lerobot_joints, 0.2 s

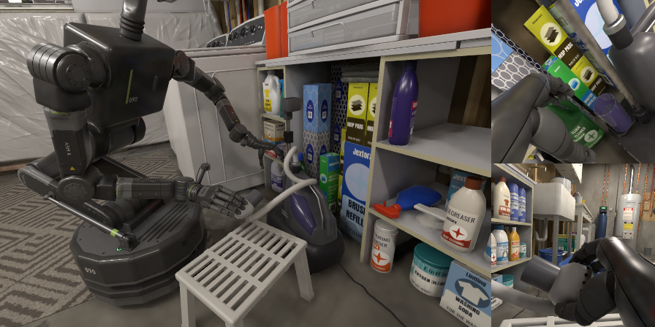R joints 10 1 -35 93 71 53 -42, 511 -75 412, 84 11 -53, 48 -59 65, 57, tips 15 10 124, 22 82 125, 4 83 125, -13 78 122, -28 78 109. L joints 25 69 -49 109 -24 -50 110, 484 409 360, 24 9 -97, -90 -34 -26, 87, tips 15 4 125, 21 -98 125, 4 -98 125, -12 -98 122, -28 -98 106. Torso joints 15. Camera 784 -664 802, -35 86 -36, 93 35 -9
{"right_j1.pos": 10.4, "right_j2.pos": 1.3, "right_j3.pos": -35.5, "right_j4.pos": 93.3, "right_j5.pos": 71.4, "right_j6.pos": 52.8, "right_j7.pos": -41.9, "right_grip.pos": 60, "right_thumb_x.pos": 15.4, "right_thumb_y.pos": 10.1, "right_thumb_z.pos": 124.2, "right_index_x.pos": 21.6, "right_index_y.pos": 81.5, "right_index_z.pos": 125.0, "right_middle_x.pos": 4.3, "right_middle_y.pos": 82.9, "right_middle_z.pos": 125.2, "right_ring_x.pos": -12.6, "right_ring_y.pos": 78.1, "right_ring_z.pos": 121.7, "right_little_x.pos": -27.7, "right_little_y.pos": 77.8, "right_little_z.pos": 109.5, "left_j1.pos": 25.3, "left_j2.pos": 69.5, "left_j3.pos": -48.8, "left_j4.pos": 108.8, "left_j5.pos": -24.1, "left_j6.pos": -49.6, "left_j7.pos": 110.2, "left_grip.pos": 91, "left_thumb_x.pos": 15.2, "left_thumb_y.pos": 4.1, "left_thumb_z.pos": 124.7, "left_index_x.pos": 21.0, "left_index_y.pos": -97.6, "left_index_z.pos": 125.2, "left_middle_x.pos": 4.1, "left_middle_y.pos": -98.1, "left_middle_z.pos": 125.2, "left_ring_x.pos": -12.4, "left_ring_y.pos": -98.5, "left_ring_z.pos": 121.6, "left_little_x.pos": -27.9, "left_little_y.pos": -97.6, "left_little_z.pos": 105.9, "t1.pos": 15.1}

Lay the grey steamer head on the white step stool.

{"right_j1.pos": 10.2, "right_j2.pos": 6.1, "right_j3.pos": -37.2, "right_j4.pos": 96.5, "right_j5.pos": 85.1, "right_j6.pos": 52.0, "right_j7.pos": -42.8, "right_grip.pos": 44, "right_thumb_x.pos": 16.5, "right_thumb_y.pos": 54.1, "right_thumb_z.pos": 112.1, "right_index_x.pos": 20.4, "right_index_y.pos": 56.5, "right_index_z.pos": 120.0, "right_middle_x.pos": 4.1, "right_middle_y.pos": 67.8, "right_middle_z.pos": 121.8, "right_ring_x.pos": -11.9, "right_ring_y.pos": 72.7, "right_ring_z.pos": 121.1, "right_little_x.pos": -27.6, "right_little_y.pos": 77.7, "right_little_z.pos": 109.5, "left_j1.pos": 25.3, "left_j2.pos": 69.4, "left_j3.pos": -48.8, "left_j4.pos": 108.7, "left_j5.pos": -24.1, "left_j6.pos": -49.6, "left_j7.pos": 110.2, "left_grip.pos": 91, "left_thumb_x.pos": 15.3, "left_thumb_y.pos": 4.3, "left_thumb_z.pos": 123.9, "left_index_x.pos": 20.9, "left_index_y.pos": -97.7, "left_index_z.pos": 125.1, "left_middle_x.pos": 4.1, "left_middle_y.pos": -98.2, "left_middle_z.pos": 125.2, "left_ring_x.pos": -12.4, "left_ring_y.pos": -98.4, "left_ring_z.pos": 121.6, "left_little_x.pos": -28.1, "left_little_y.pos": -99.1, "left_little_z.pos": 105.6, "t1.pos": 15.4}
